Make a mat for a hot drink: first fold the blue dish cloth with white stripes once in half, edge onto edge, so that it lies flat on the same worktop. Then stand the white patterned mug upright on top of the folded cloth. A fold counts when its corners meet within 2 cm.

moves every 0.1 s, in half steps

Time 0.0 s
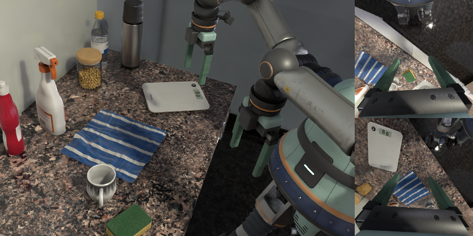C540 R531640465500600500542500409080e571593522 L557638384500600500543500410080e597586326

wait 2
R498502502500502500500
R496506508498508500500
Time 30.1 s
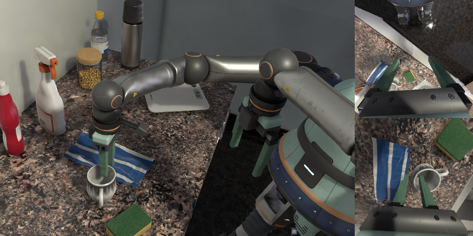C540 R479681405500600500474500403025e528628456 L557638384500600500543500410080e597585326

hold
hold
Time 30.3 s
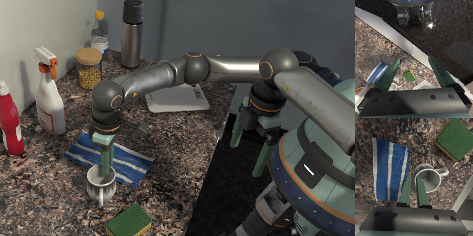C540 R479681405500600500474500403012e528628456 L557638384500600500543500410080e597585326

R500500500
R500500500500500500490
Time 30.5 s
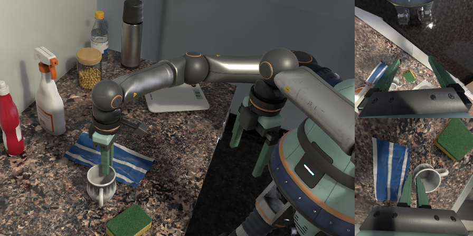C540 R479681405500600500474500403010e528628456 L557638384500600500543500410080e597585326

hold
hold
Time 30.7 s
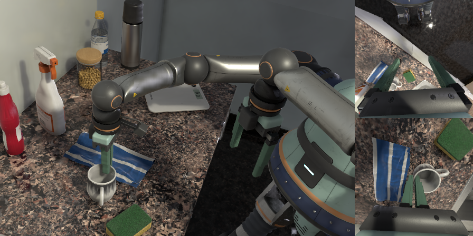C540 R479681405501600500474500403005e528628456 L557638384500600500543500410080e597585326

hold
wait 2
R500488502
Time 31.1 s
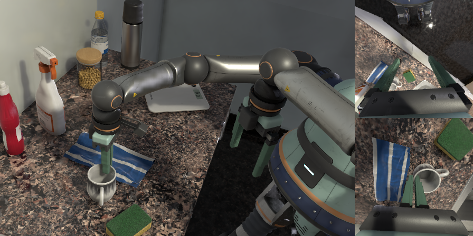C540 R479681405501600500474500403005e528628456 L557638384500600500543500410080e597585326

R500476504
R501458518
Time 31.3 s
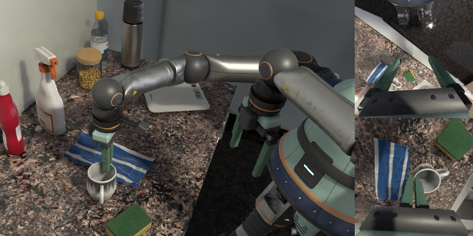C540 R479679405501600500474500403005e528627457 L557638384500600500543500410080e597585326

R502448536
R503458562
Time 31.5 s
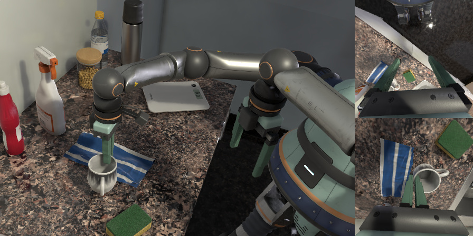C540 R479673409500600500474500403005e528625460 L557638384500600500543500410080e597585326

R505480582
R505494592
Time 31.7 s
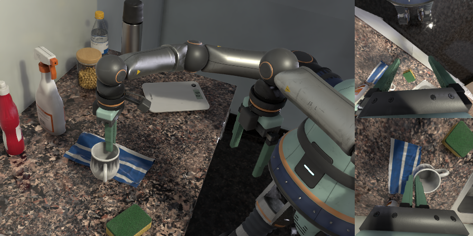C540 R479671418500600500474500403005e528625469 L557638384500600500543500410080e597585326

R507500590500500500500
R506516574
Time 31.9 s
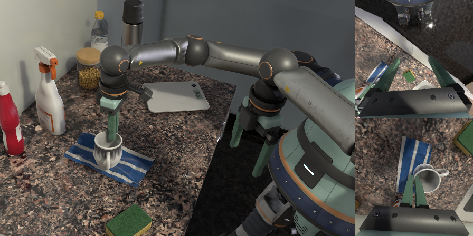C540 R480671427500600500474500403005e530625478 L557638384500600500543500410080e597585326

R505530554
R502532528
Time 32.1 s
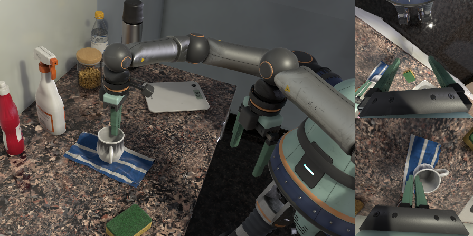C540 R481674434500600500474500403005e531627483 L557638384500600500543500410080e597585326

R501526512
R500514502
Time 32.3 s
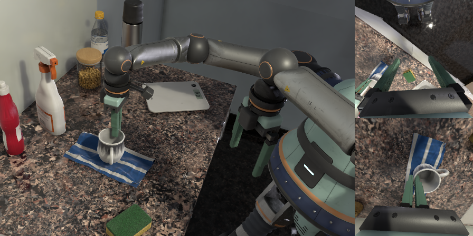C540 R481677435500600500474500403005e531628485 L557638384500600500543500410080e597585326

hold
hold
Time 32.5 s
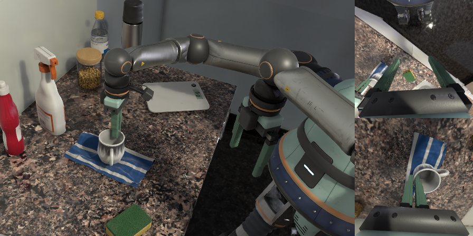C540 R481678435500600500474500403005e532629485 L557638384500600500543500410080e597585326

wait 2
R500500500
R500504500
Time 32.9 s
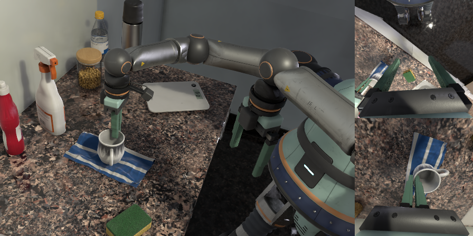C540 R481678435500600500474500403005e531629485 L557638384500600500543500410080e597585326

R500508500
R500508500
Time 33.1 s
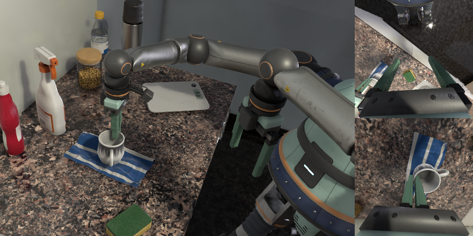C540 R481679435500600500474500403005e532629485 L557638384500600500543500410080e597585326

R500508500
R500508500
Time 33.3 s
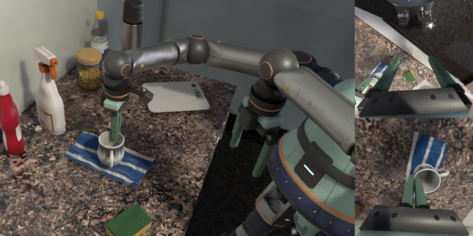C540 R481680435500600500474500403005e532629485 L557638384500600500543500410080e597585326

R500510500
R500510500
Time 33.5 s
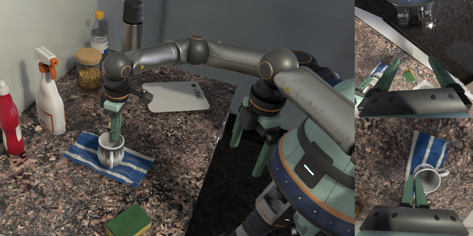C540 R480681435500600500474500403005e532630485 L557638384500600500543500410080e597585326

R500498500
hold
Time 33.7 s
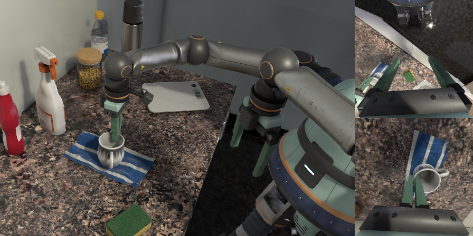C540 R481681435500600500474500403005e532630485 L557638384500600500543500410080e597585326

hold
hold
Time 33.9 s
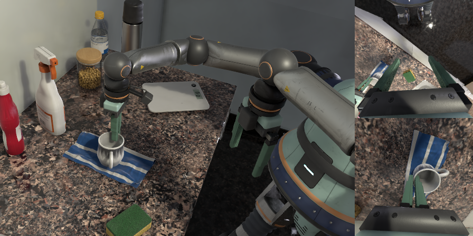C540 R480681435500600500474500403005e532630485 L557638384500600500543500410080e597585326

hold
R500500500
R500500500500500500510
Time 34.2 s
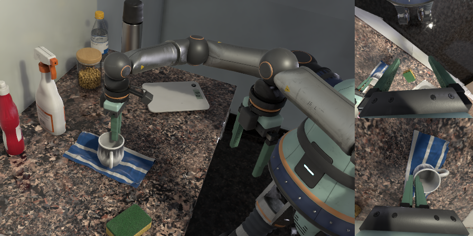C540 R480681435500600500474500403005e532630485 L557638384500600500543500410080e597585326

hold
hold
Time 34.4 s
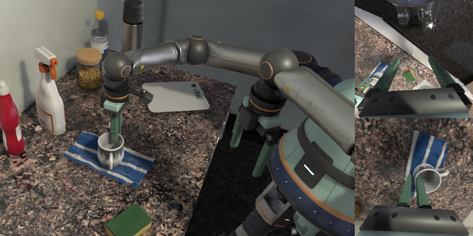C540 R480681435500600500474500403015e532630485 L557638384500600500543500410080e597585326

hold
R500502500500500500513
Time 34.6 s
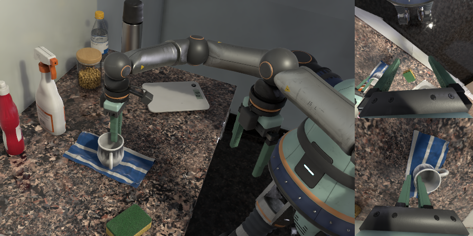C540 R480681435500600500474500403015e532630485 L557638384500600500543500410080e597585326

hold
hold
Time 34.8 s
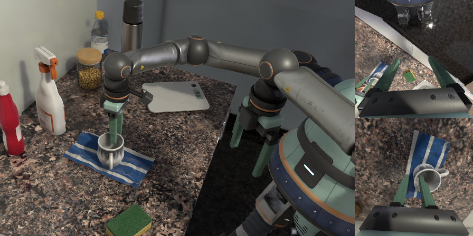C540 R480681435500600500474500403028e532630485 L557638384500600500543500410080e597585326

hold
R500498500
R500490500
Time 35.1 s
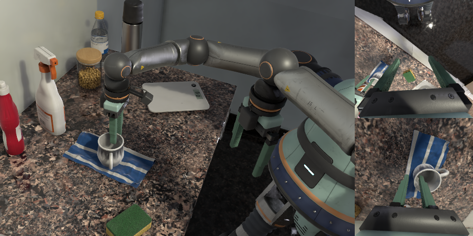C540 R480681435500600500474500403028e532630485 L557638384500600500543500410080e597585326

R500476500
R500452500500500500503
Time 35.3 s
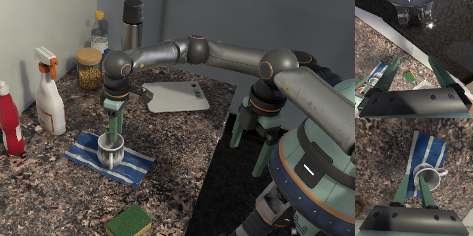C540 R480679435500600500474500403028e531629485 L557638384500600500543500410080e597585326

R500428500498500500504
R502416500
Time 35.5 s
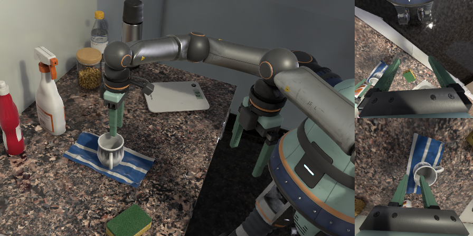C540 R480671435500600499474499403032e531626484 L557638384500600500543500410080e597585326

R502416500
R500434500e499456490
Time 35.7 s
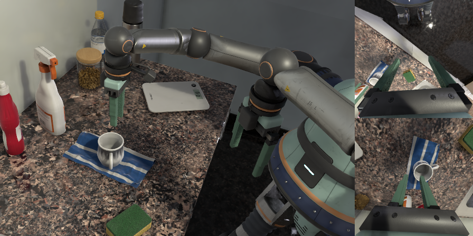C540 R481662435500600499474499403032e531622483 L557638384500600500543500410080e597585326

R500458500e502458496
R500478500
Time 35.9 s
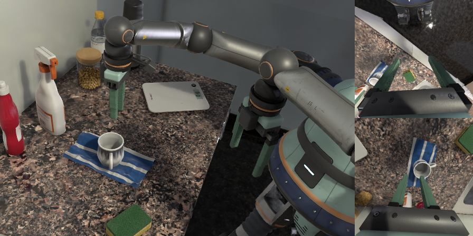C540 R480658435500600499474499403032e531617482 L557638384500600500543500410080e597585326

hold
R500500500
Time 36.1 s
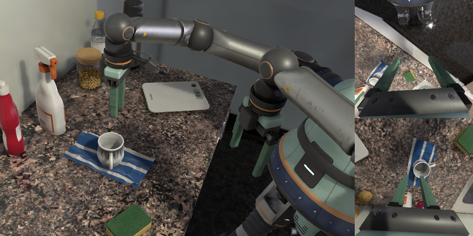C540 R481656435500600499474499403032e531616482 L557638384500600500543500410080e597585326

hold
hold
